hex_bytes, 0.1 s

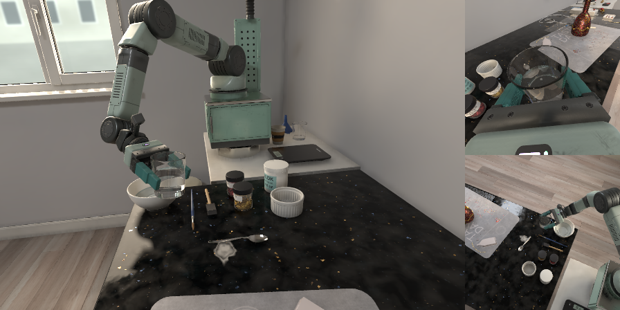R -155 267 565, 72 35 -61, -61 -11 -78, 79. Camera 416, -1 36 93, 100 4 0

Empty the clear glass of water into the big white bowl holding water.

78D8606F87B67F6779447
